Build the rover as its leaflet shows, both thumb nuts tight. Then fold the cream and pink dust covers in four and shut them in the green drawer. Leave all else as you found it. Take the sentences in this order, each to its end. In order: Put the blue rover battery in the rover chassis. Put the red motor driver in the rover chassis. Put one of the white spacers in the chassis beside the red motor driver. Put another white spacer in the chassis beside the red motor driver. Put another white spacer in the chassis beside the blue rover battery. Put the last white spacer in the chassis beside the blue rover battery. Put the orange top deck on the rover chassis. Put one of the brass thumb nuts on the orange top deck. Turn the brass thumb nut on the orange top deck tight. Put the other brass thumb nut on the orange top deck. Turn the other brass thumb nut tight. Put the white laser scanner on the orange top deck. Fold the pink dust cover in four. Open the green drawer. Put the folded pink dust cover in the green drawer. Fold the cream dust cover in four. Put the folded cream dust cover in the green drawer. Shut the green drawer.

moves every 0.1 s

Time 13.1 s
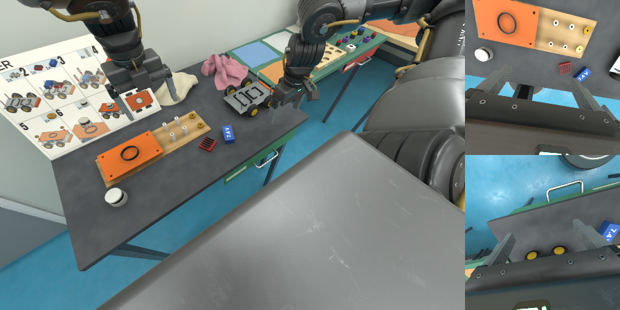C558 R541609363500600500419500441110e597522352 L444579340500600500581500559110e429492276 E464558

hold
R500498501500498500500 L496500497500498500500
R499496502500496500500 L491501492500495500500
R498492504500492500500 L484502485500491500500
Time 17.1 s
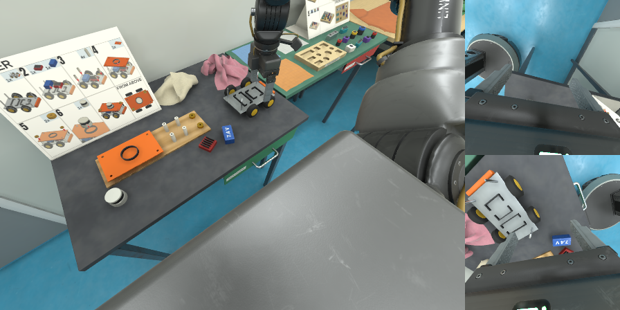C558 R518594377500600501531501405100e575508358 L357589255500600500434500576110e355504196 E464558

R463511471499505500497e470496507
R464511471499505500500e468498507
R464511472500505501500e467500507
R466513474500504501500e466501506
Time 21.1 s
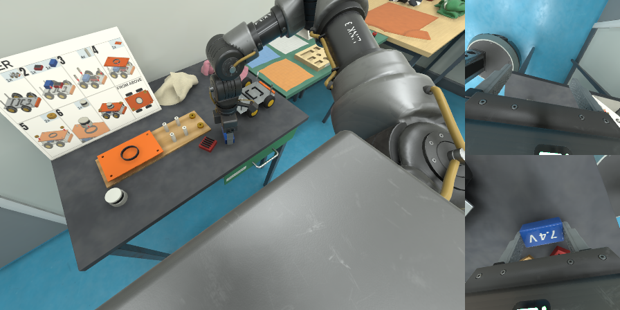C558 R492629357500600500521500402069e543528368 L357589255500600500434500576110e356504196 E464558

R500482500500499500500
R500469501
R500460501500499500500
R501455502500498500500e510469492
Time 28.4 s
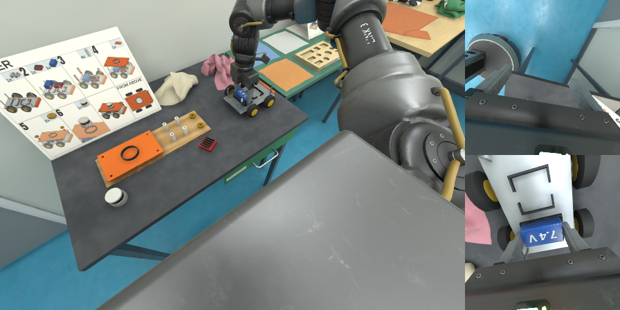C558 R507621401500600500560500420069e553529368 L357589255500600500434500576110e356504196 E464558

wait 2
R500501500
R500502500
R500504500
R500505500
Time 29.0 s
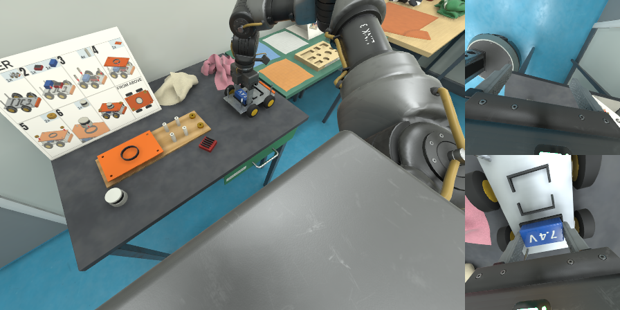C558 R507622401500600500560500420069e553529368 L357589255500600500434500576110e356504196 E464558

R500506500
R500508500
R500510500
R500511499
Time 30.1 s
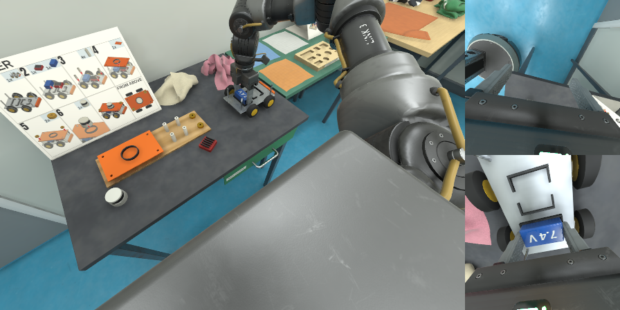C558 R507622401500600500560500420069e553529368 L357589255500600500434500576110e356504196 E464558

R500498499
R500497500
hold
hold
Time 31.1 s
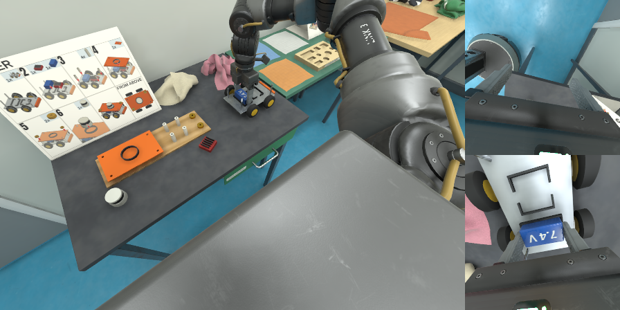C558 R507621401500600500560500420069e554529368 L357589255500600500434500576110e356504196 E464558

hold
hold
R500501499500499500515
hold
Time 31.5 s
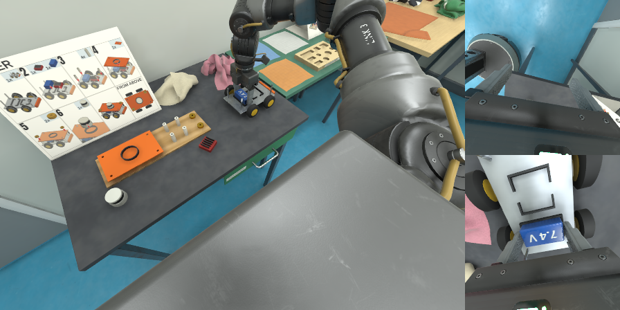C558 R507622401500600501561500421082e554529368 L357589255500600500434500576110e356504196 E464558

hold
R500500500
hold
hold
R500491500
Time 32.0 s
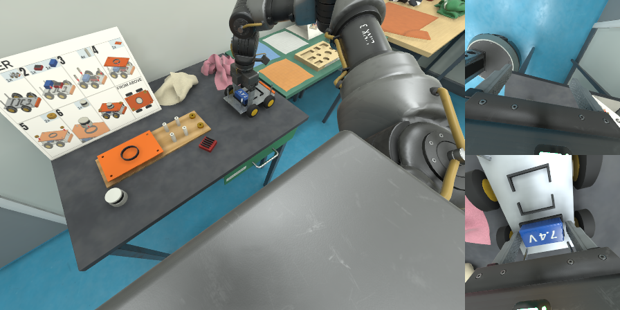C558 R507622401500600500561500421084e554529368 L357589255500600500434500576110e356504196 E464558

R500481500
R500469500
R500464499
R500466499
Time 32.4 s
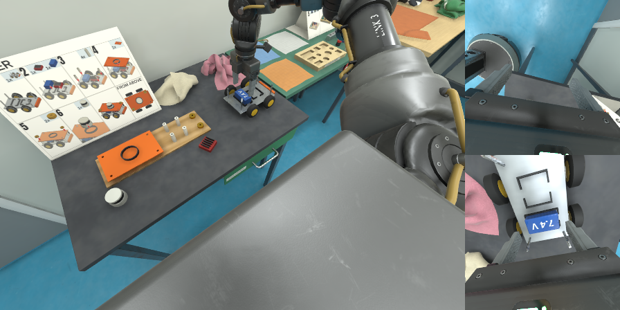C558 R507611401500600500561501421084e555523367 L357589255500600500434500576110e356504196 E464558

R501475500e499483496
R500486501
R500495500
hold
hold
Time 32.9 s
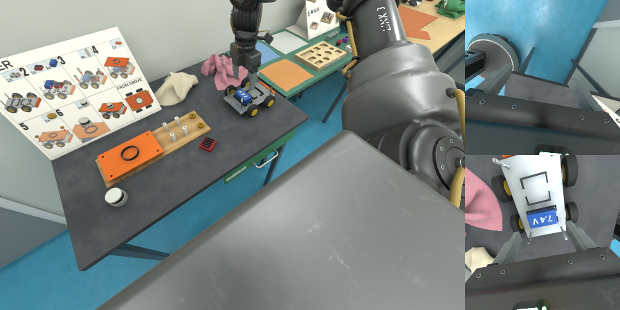C558 R507604401500600500561500421084e555519366 L357589255500600500434500576110e356504196 E464558

R497499494500499500500
R492499486500497500497
R487498475500495500500
R482497467500493500500
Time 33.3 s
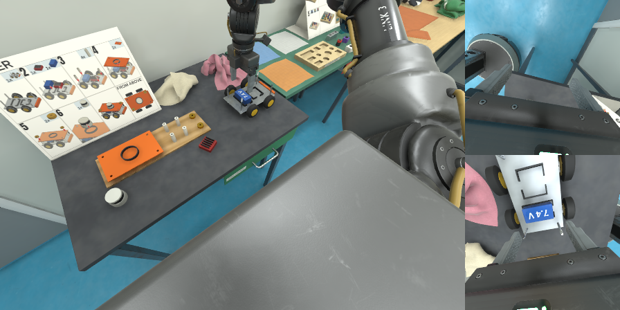C558 R504604396500600501564500423081e555518366 L357589255500600500434500576110e356504196 E464558

R479496461500492500500e495492498
R479496461500491500500e490485496
R479497460499491500500e488486496
R479498460499492500497e486491498
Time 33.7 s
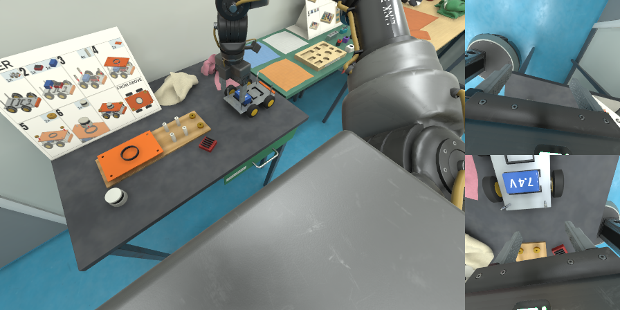C558 R496602379500600501573500432081e552514364 L357589255500600500434500576110e356504196 E464558

R478502462499492500500e483495499
R477506464499492500500e479499500
R476511465499492500500
R475514465500491500497
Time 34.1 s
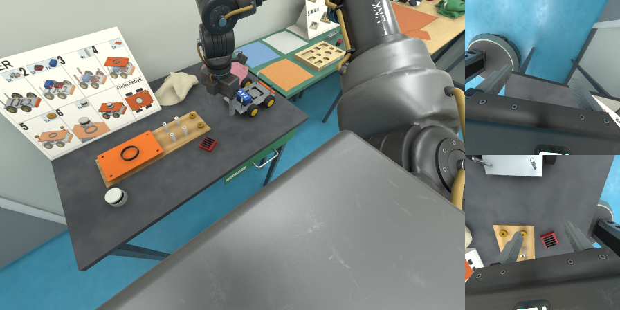C558 R486604364500600500580500440078e543513364 L357589255500600500434500576110e356504196 E464558

R475517466500491500500
R475517468500492501500
R478520471499494501500
R482522476499495500500
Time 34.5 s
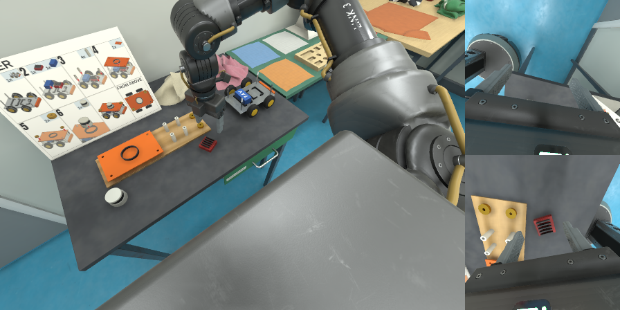C558 R477611352500600501586500449075e530517364 L357589255500600500434500576110e356504196 E464558

R489521486500497500500e480511499
R494517493
R498510498
hold
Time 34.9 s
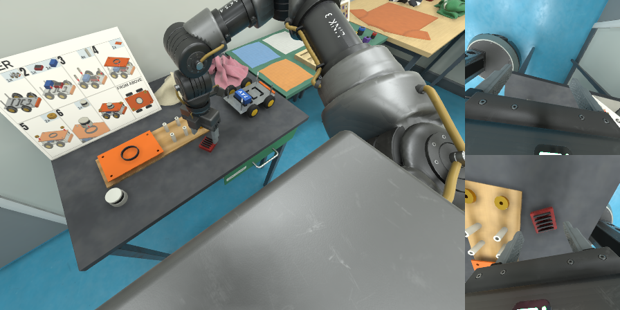C558 R473619347500600500588500452075e524522364 L357589255500600500434500576110e356504196 E464558

R501500500
hold
hold
R500503500500499500494
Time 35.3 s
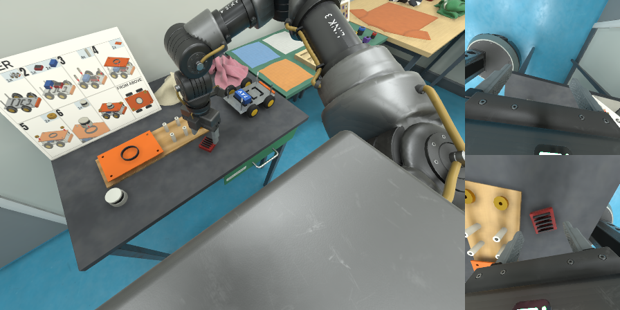C558 R473619347500600500588500452075e524522364 L357589255500600500434500576110e356504196 E464558

R501507500500498500491
R502513500500498500500
R502517500500498500500
R501519500500498500500
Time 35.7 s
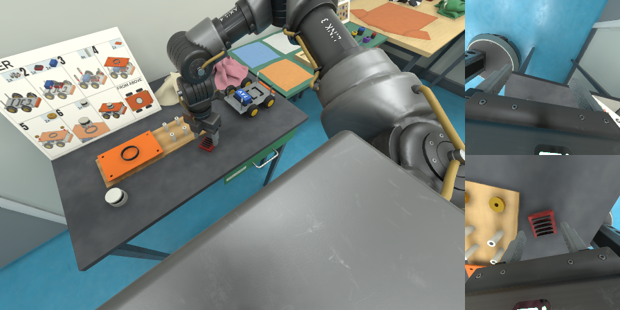C558 R474624347500600500589500454066e524525365 L357589255500600500434500576110e356504196 E464558

R500518500
R501514500
R501510500
hold
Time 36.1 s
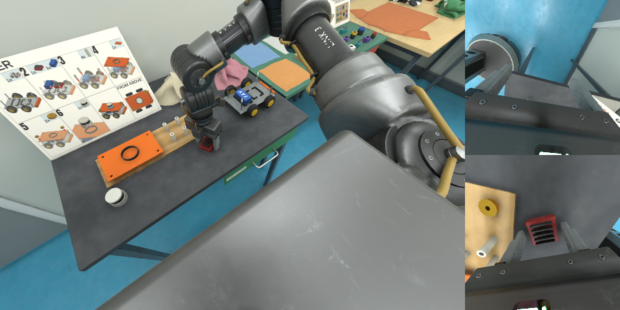C558 R474629347500600500589500455066e523530365 L357589255500600500434500576110e356504196 E464558

hold
R500500500
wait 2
R500500500500500500460
R500500500500500500460
R500500500500500500460
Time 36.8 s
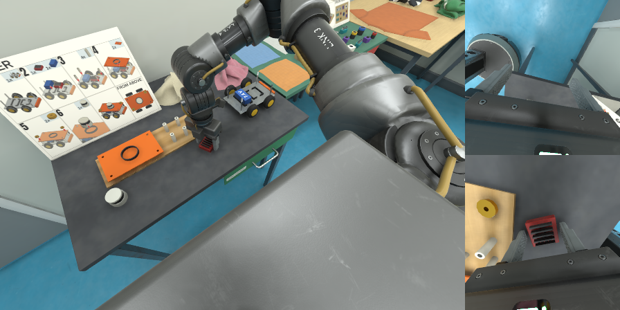C558 R474630347500600500589500455055e523530365 L357589255500600500434500576110e356504196 E464558

R500500500500500500460
R500500500500500500490
R500500500500500500490
R500500500500500500490
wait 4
R501492500
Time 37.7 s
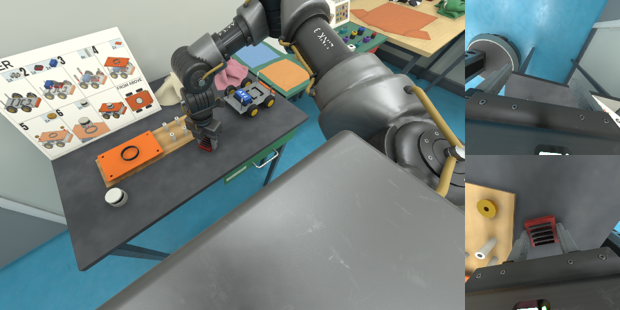C558 R474630347500600500589500455049e523530365 L357589255500600500434500576110e356504196 E464558

R502483501500501500500
R503471503500502500500e509478498
R504464505499503500500e513472497
R508463512499505500500
